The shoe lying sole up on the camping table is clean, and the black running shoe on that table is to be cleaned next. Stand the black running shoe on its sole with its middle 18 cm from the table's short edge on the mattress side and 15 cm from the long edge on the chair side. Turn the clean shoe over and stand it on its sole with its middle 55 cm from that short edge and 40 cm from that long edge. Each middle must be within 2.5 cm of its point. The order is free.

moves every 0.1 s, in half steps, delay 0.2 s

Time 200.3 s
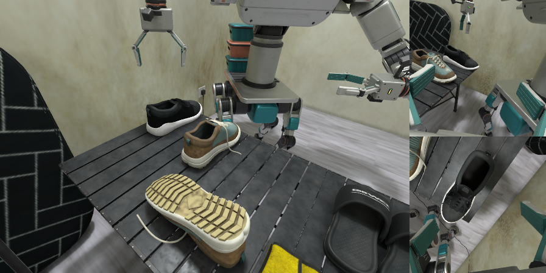C535 R461552437500600500400500491144e449417483 L612555416405507531532502595144e714547470

hold
R499508492497508503500e495506490
R496520478493518505500e486514477
R493536462488532508500e484520451
R491550450484544510500e476532439
R492558445479552511500e452562452
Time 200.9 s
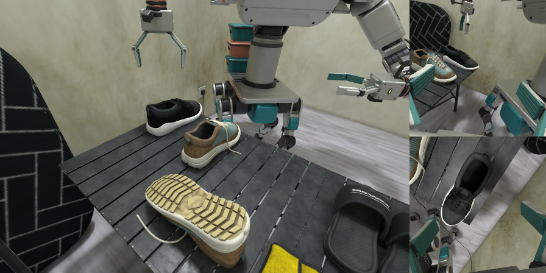C535 R460554434498600498400498498144e448419480 L612555416405507531532502595144e714547470

R495564442475558510500e420602485
R495568442469562510500e405630499
R495570445465564509500e405646505
R495572448464566508500
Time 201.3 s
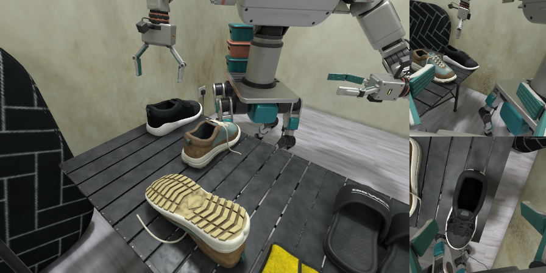C535 R459563427491599490403494523144e442426474 L612555416405507531532502595144e714548470

R499562456465558506500
R499550467472546505500
R502532480480530504500
R501516490
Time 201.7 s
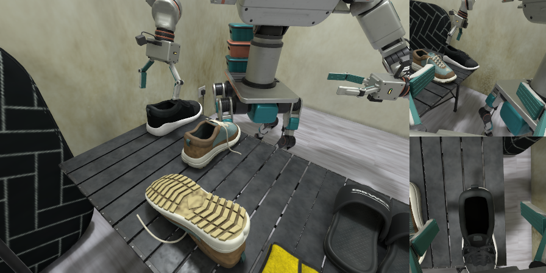C535 R459573420482596478416497555144e429448474 L612555416405507531532502595144e714547470

R501506496494508500500
hold
hold
hold
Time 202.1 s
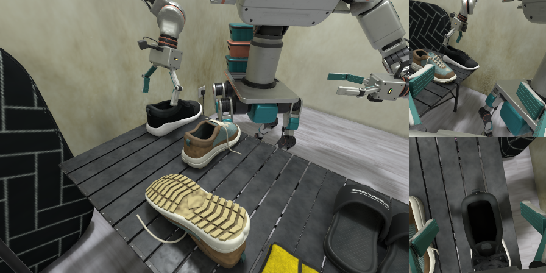C535 R459576418479594474422500563144e425457474 L612555416405507531532502595144e714547470

R508516512
R517534523
R529560539
R539578550
R543590557
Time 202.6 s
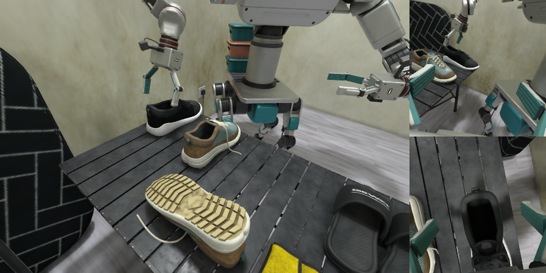C535 R460579419479594474423500563144e424462474 L612555416405507531532502595144e714547470

R542592555
R535586545
R528576535
R522564527
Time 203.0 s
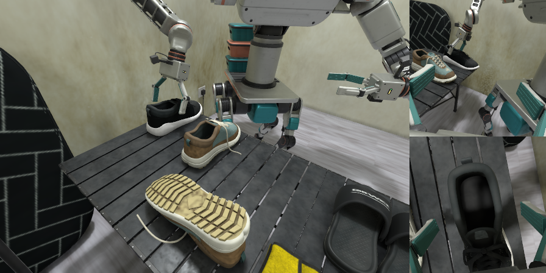C535 R467593428479594474423500563144e422479473 L612555416405507531532502595144e714547470

R517550520
R509534514
hold
hold
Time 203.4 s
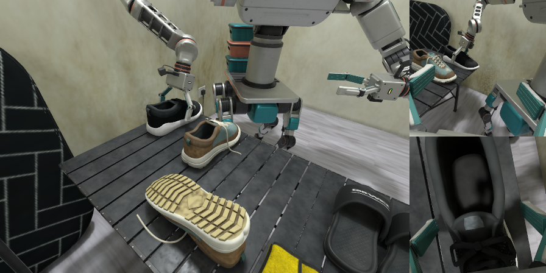C535 R470603432479594473423500563144e422491475 L612555416405507531532502595144e714547470

R500502500500500500460
R500500500500500500460
R500500500500500500460
R500500500500500500460
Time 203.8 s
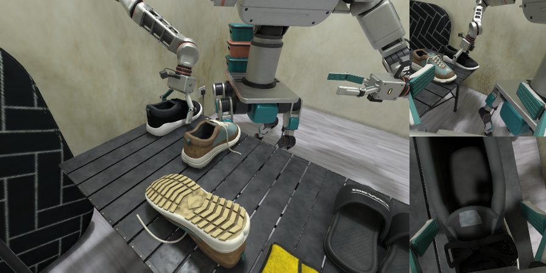C535 R470604433479594474423500563141e422492475 L612555416405507531532502595144e714547470

R500500500500500500460
R500500500500500500460
R500500500500500500490
R500500500500500500490
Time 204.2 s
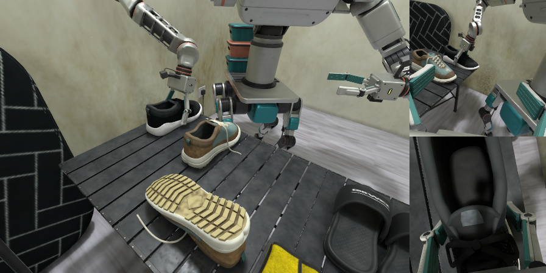C535 R471604433479594473423500563097e422491475 L612555416405507531532502595144e714547470

R500500500500500500490
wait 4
R495480488
R488458471
R476436442
